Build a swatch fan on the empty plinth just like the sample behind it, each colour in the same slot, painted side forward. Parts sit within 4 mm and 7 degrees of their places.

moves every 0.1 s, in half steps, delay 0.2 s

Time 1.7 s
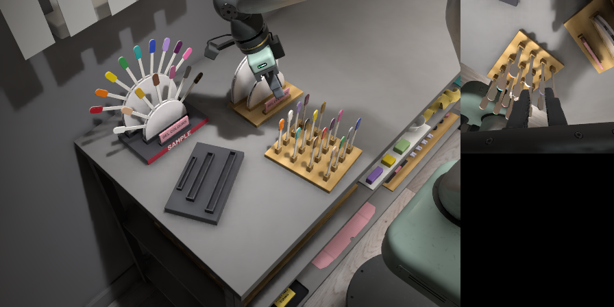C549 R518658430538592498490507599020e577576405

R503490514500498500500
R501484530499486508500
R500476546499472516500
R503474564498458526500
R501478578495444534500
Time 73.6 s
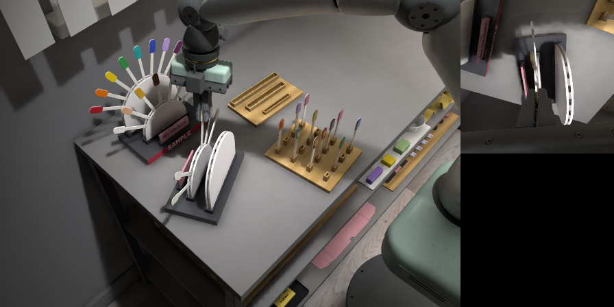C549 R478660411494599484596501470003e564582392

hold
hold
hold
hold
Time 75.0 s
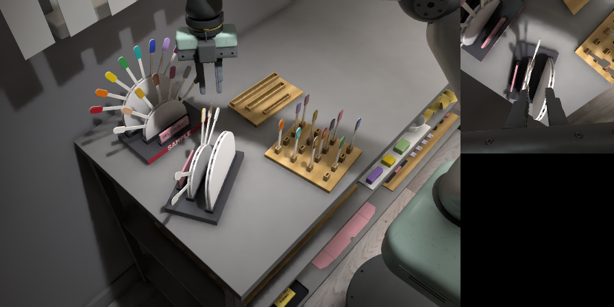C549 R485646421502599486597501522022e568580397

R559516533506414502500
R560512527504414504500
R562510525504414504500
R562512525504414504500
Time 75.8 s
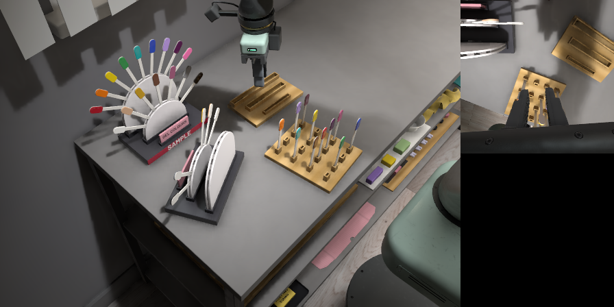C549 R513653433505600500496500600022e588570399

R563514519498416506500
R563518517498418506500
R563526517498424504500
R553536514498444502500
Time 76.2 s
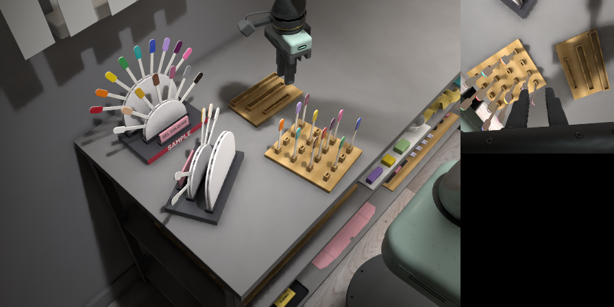C549 R527656437501600501438500579022e600566397

R541542511500466500500
R524538506500484500500
R508526503500494500500
R500514500
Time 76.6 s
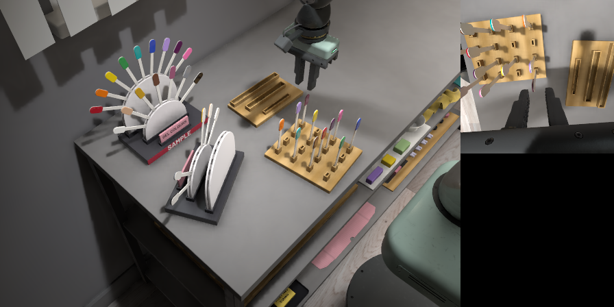C549 R535664439500600500422500563022e604565396

hold
R500500500
hold
R500502500
R500510500
R498520500
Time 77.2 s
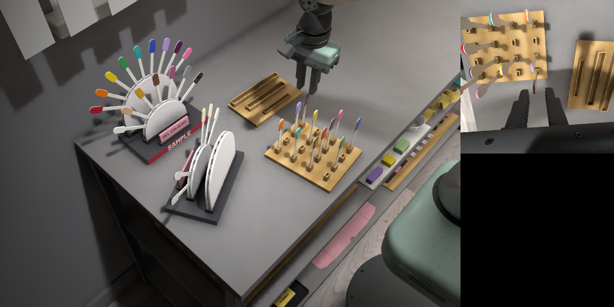C549 R535666440500600500422500562022e603565397

R498534500
R500542500
R500536500
R500524500
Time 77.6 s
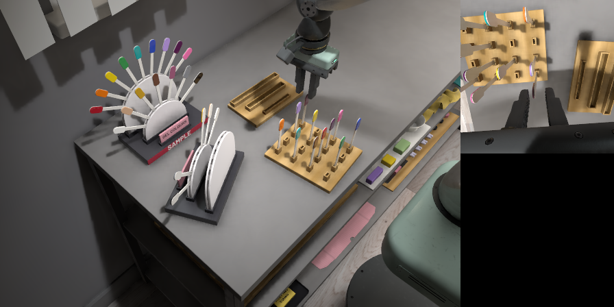C549 R535673440500600500422500563022e600566399

hold
R500502500500500500478
hold
hold
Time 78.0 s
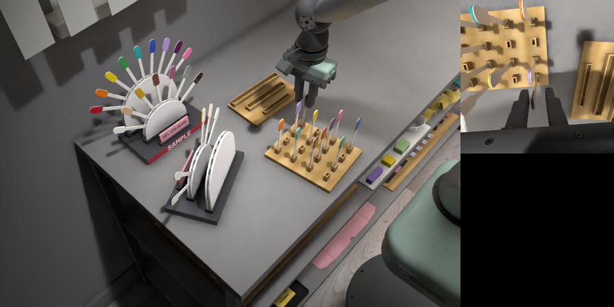C549 R535676440500600500422500563003e598567400

hold
R500498500
R500490500
R500476500
R500452500500502500500
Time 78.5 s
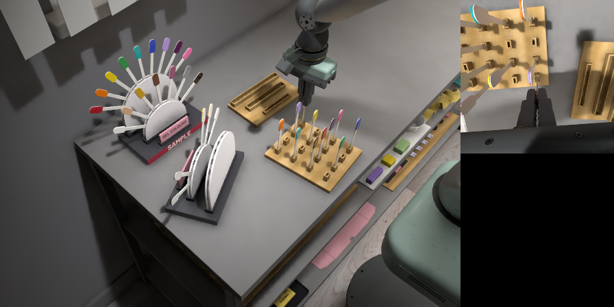C549 R535675440500600500422500563003e599567399

R498428500498508500500
R496408498498522502500
R493396493498538504500
R485394489496556506500
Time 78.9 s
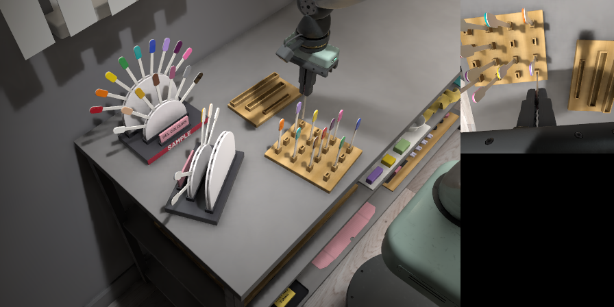C549 R534663440500600499425500566003e605565396

R477398484493572507500
R464408477495580510500
R452422470497580510500
R437452461497580510500
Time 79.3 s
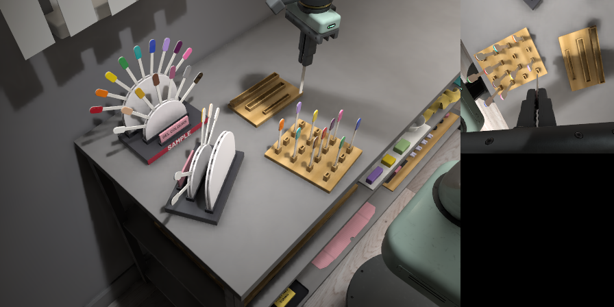C549 R530640437494600498463500593003e610564391

R426480452499580510500
R418502447503582510500
R418516445503584510500
R421520441505584510500
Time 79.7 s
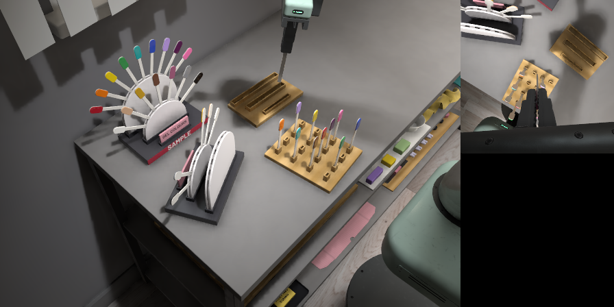C549 R516631427487599503522500597003e606564391

R425520441507584511500
R427520440507584509500
R429520440507584507500e417524481
R431520436510584505500
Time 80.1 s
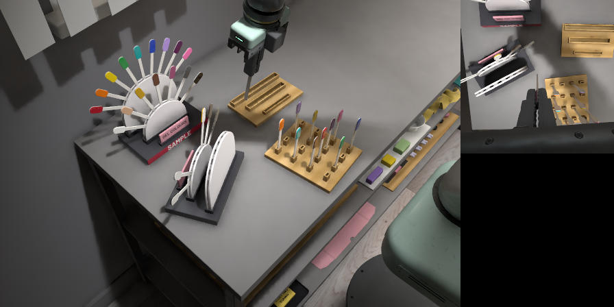C549 R499635414486598517576499565003e594567391

R433520432512584505500
R433524432510580503500
R433528432508572501500
R437534438508554501500
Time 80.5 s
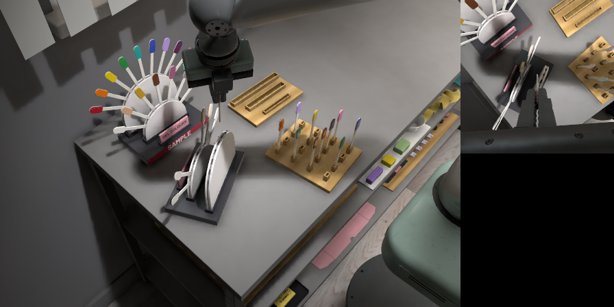C549 R484640400498595530600499507003e572576384

R446542447504536500500
R466544471502518500500
R483544493500506500500
R496532502
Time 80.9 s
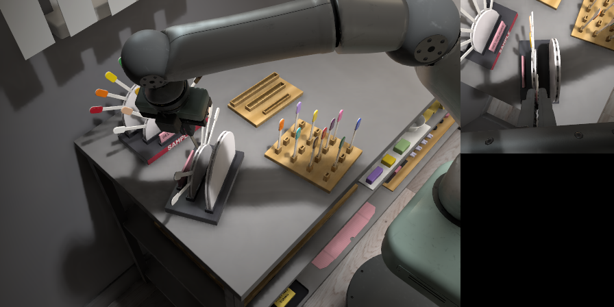C549 R471649387510594533596500471003e555590377

R500520504
hold
hold
hold
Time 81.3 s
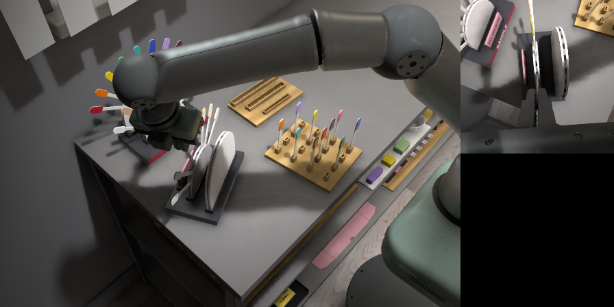C549 R470654388510594532596500470003e554591377

R500502500
R500504502
R502508504
R502510504
R502510504
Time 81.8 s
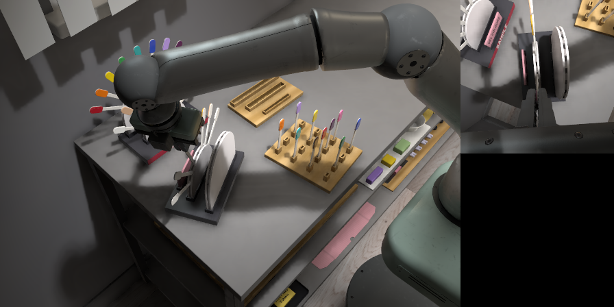C549 R470654388510594532596500471003e554591377

R502510504
R502510504
R500510502
R500510504
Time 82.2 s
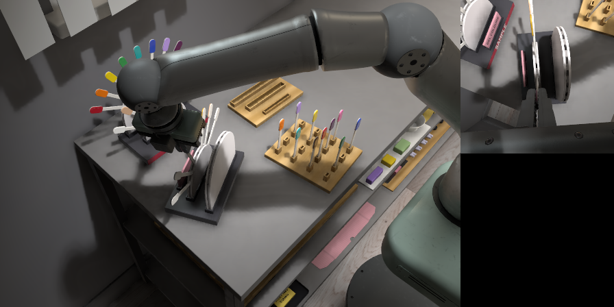C549 R471657389510594532596500471003e554591378

R502512504
R502512504
R502510502
R500506502
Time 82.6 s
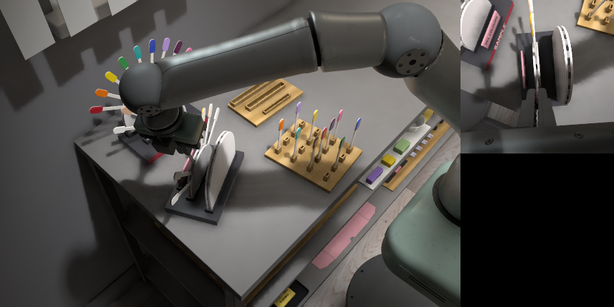C549 R471659389510594532596500471003e554591378

R500502502500500500519
hold
hold
hold
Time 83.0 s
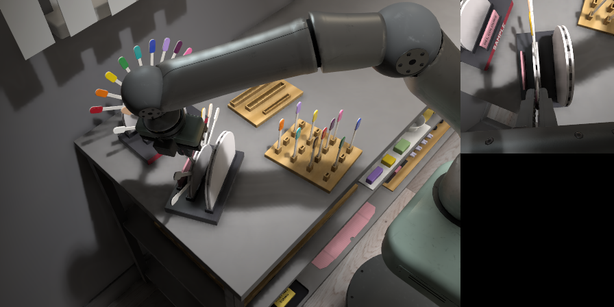C549 R471660390510594532596500471022e554591378

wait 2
R498488496
R497470490500498500500
R498446482500486500500
R502430478498472502500
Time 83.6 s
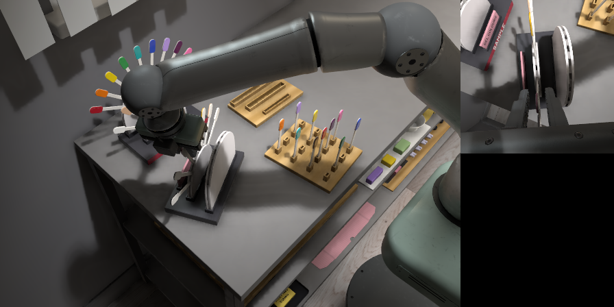C549 R471657389510594532596500471022e554591378

R518428481494452501500
R533436489490432499500
R550462500490422499500
R563490513490416497500
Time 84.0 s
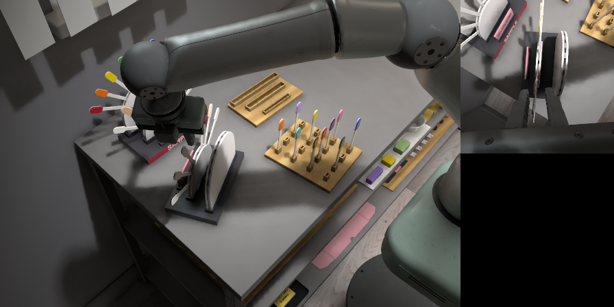C549 R474642385498595530600500506022e565581379

R569508520490414495500
R568520522491414493500
R568526522491414491500
R568526522493412491500
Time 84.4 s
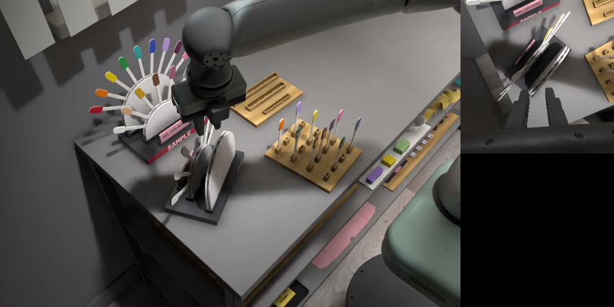C549 R487642388486597519581500559022e586570386

R570524522495412490500
R572524524497412488500
R572524524497412488500
R572524524499414488500
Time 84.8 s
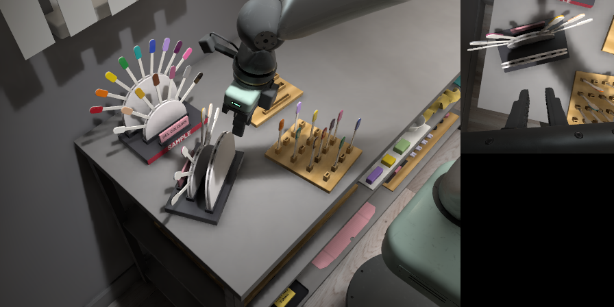C549 R502648393485599505528500596022e599566389

R574524526501412488500
R574524526503412488500
R576526528505418490500
R576530528507428493500
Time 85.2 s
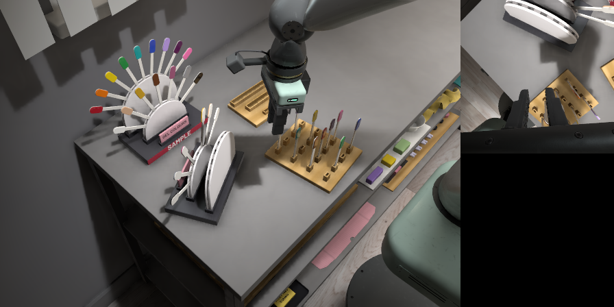C549 R518653399494600497463500593022e607564388

R568538528504448494500
R552542522504468496500
R529536512502484498500
R510526503
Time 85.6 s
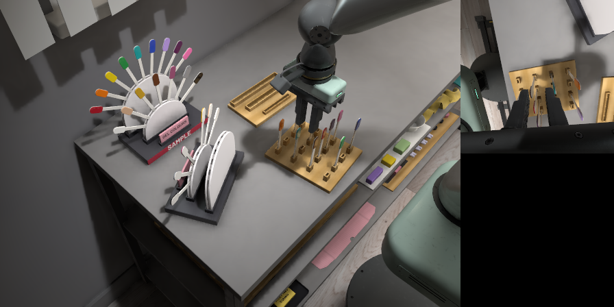C549 R535662406499600500423500564022e614563386

R500516500
hold
hold
hold
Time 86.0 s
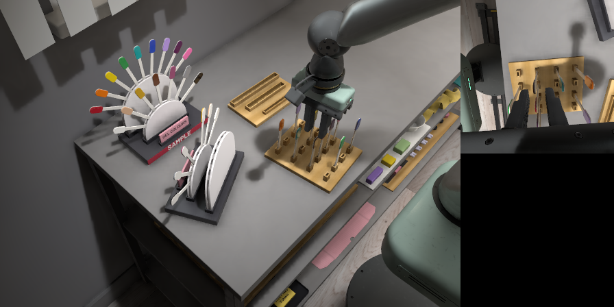C549 R536666406500600500422500562022e613563387

R500508500
R500520502500500498500
R500536502
R500544500
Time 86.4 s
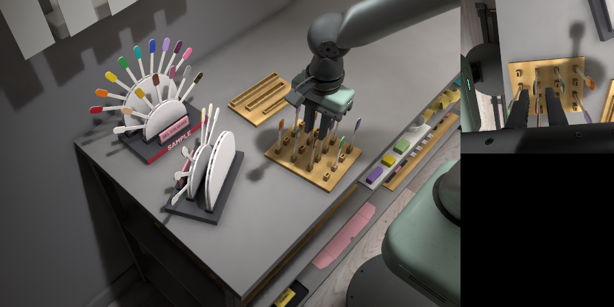C549 R536669406500600500422500562022e611563387

R500536498
R500522500
R500510500
R500502500502500500478
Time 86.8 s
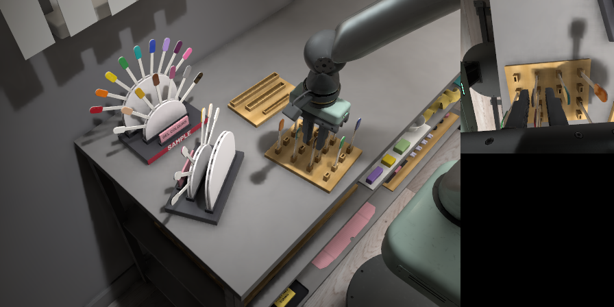C549 R536676406501600500422501562022e607564389

R500500500
hold
hold
R500498500
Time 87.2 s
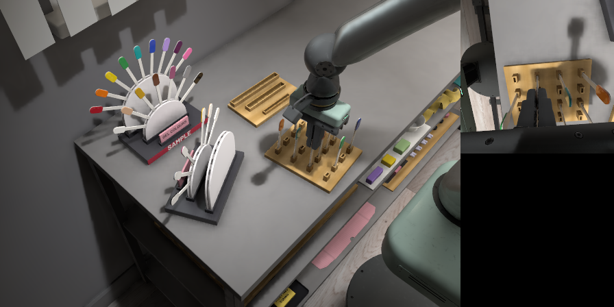C549 R536676406501600501422500562003e607564389

R500490500
R498476500500502500500
R496454500500506500500
R490434499500512500500
R476422498500534502500
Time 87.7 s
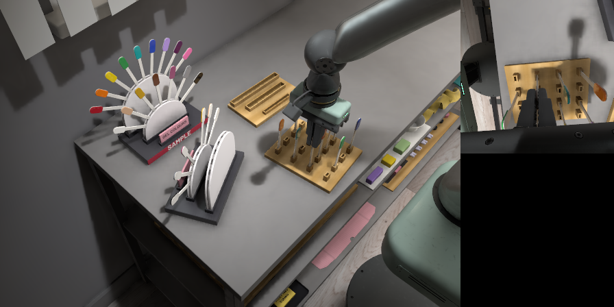C549 R535670406501600501423500564003e610564388

R460424495498558500500
R450434494498574500500
R446446493500582500500
R446454493500584500500
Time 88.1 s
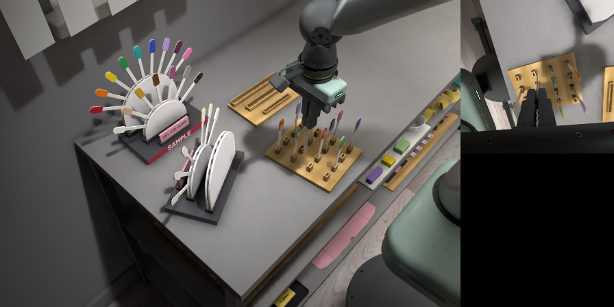C549 R528654405500600500454500589003e611563387

R442458493500584500500
R440460493500584500500
R438464493500584502500
R436468493500584502500
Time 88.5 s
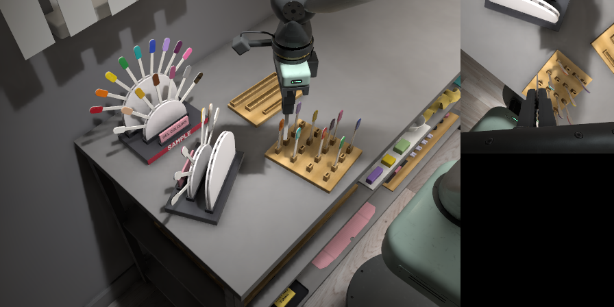C549 R515644403501600500516500599003e602565390

R434470492500584500500
R432474494500584500500
R432480494500584500500
R430488496500584500500
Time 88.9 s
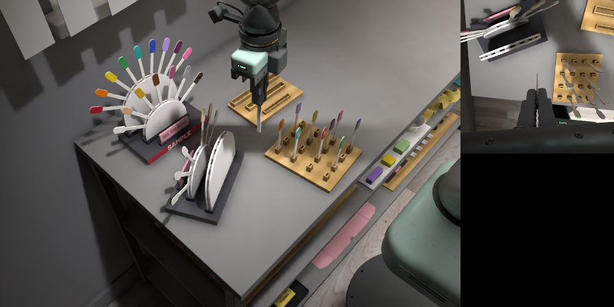C549 R501637402500600500572500570003e590568393

R428494496500584500500
R428504496500584502500
R430516496502580502500
R438536497502570500500
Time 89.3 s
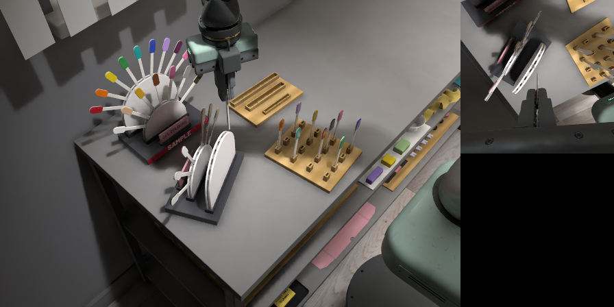C549 R485636401500600500599500513003e575575393

R450554498500554500500
R470558499500532502500
R488552499500516502500
R498536500
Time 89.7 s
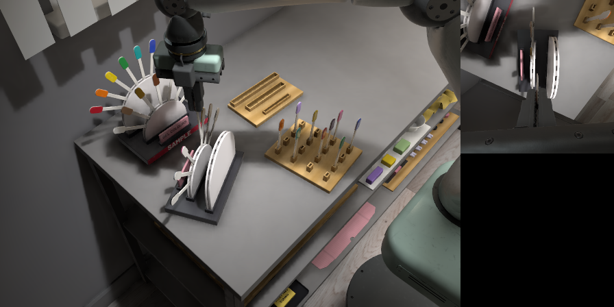C549 R474646400501600500596500473003e564582392

R498522500
R500508500
hold
hold
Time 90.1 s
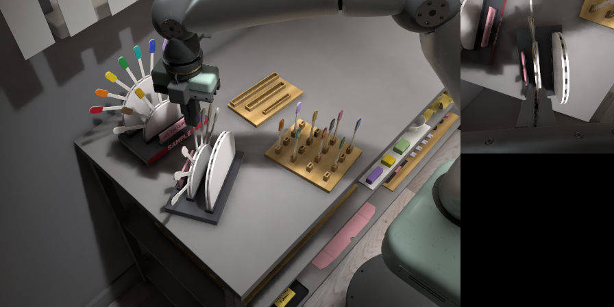C549 R474651400500600500595500470003e564582392

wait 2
R500504498
R500508498
R500510498
R500510500
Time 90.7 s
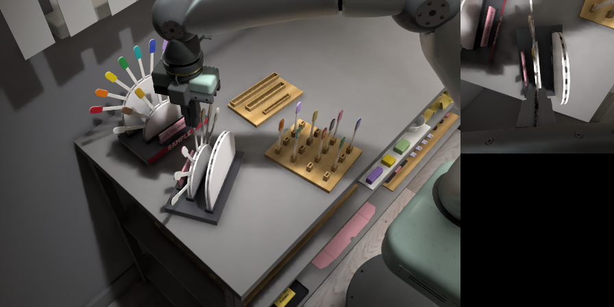C549 R474652400500600500596500470003e564582392

R500512500
R500512500
R500510500
R500510500
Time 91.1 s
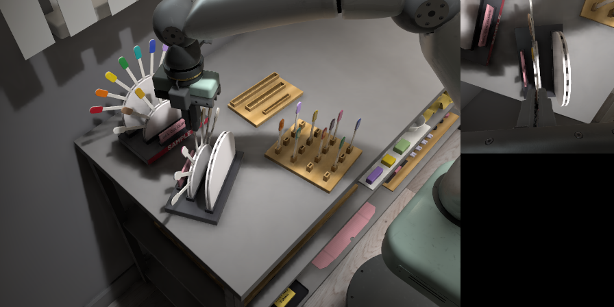C549 R474654400500600500596500470003e563583392

R500512500
R500512500
R500510500
R500508500
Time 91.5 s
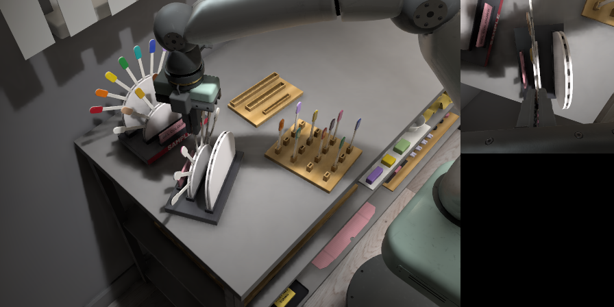C549 R474657400500600500596500470003e563583392

R500506500
R500502500500500500519
R500502500
hold
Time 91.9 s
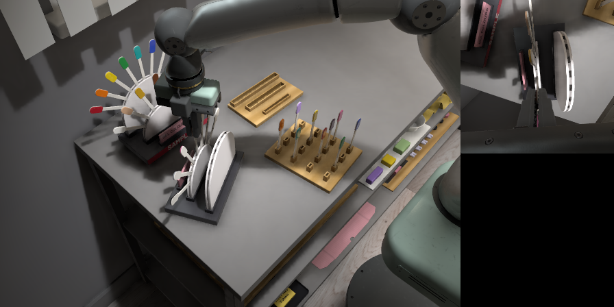C549 R474658400500600500596500470005e563583392

hold
hold
hold
hold
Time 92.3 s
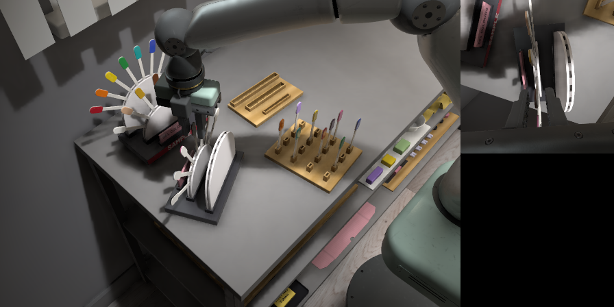C549 R474659400500600500596500470022e563583392

hold
R500498500
R500486500
R500468500500496500500
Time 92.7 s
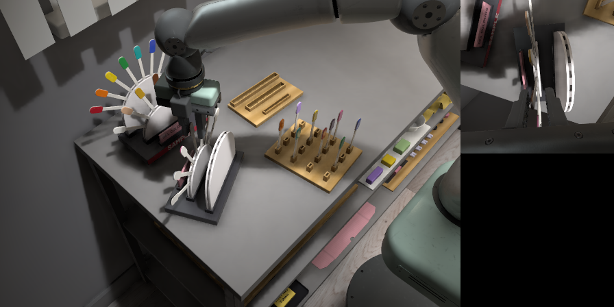C549 R474658400500600500596500470022e563583392

R504444502502486498500
R512428505506472499500
R527428508510448499500
R543438514512430499500
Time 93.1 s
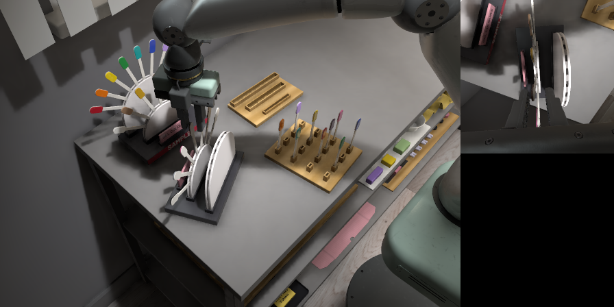C549 R475647400500600502598500481022e565581392

R557466517514420501500
R565496519514416503500
R567518520514414505500
R563530517513414509500
